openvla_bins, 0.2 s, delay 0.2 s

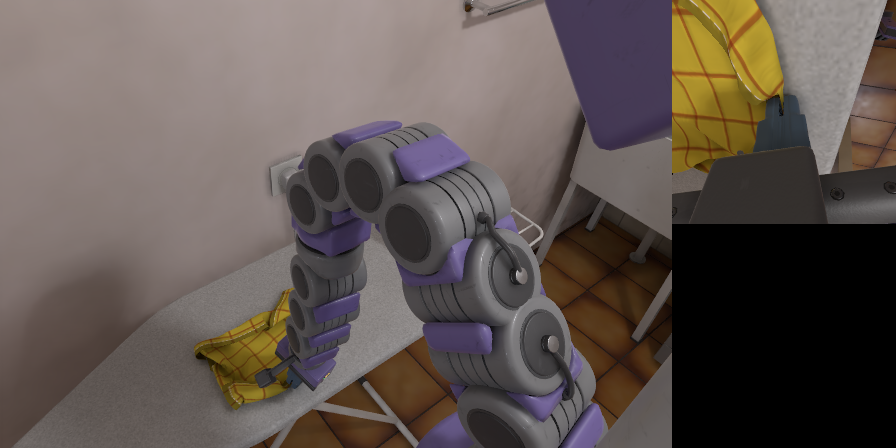R -75 290 980, -22 59 78, 73 63 -27, 2. Base. Camera 1782, 1 -73 -68

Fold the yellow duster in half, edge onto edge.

128 128 128 128 128 128 46 128 128 128
